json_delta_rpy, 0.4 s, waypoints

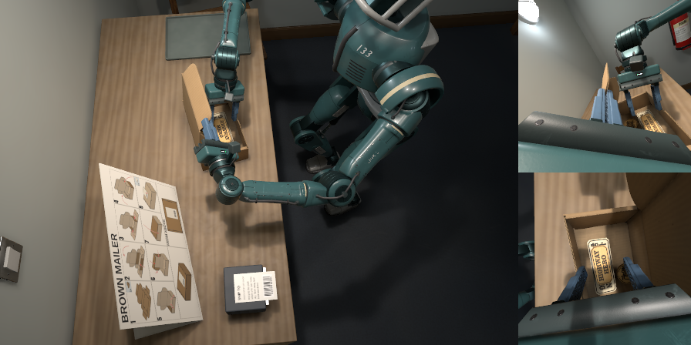R 529 -3 969, 24 31 -92, 97 0 25, 66. L 589 88 1113, -2 -100 0, -73 1 -69, 2. Base. Camera 647 688 2083, -13 -39 -91, -94 33 0

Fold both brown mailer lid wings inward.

{"right": {"position": {"x": -15.1, "y": -48.8, "z": 13.5}, "rotation": {"roll": -10.2, "pitch": -8.7, "yaw": 17.6}, "grip": 0.54}, "left": {"position": {"x": 0.2, "y": 0.1, "z": 0.1}, "rotation": {"roll": -0.3, "pitch": 0.0, "yaw": 0.0}, "grip": 0.01}, "base": {"forward": -0.1, "left": 0.0, "turn_left": 0.0}}
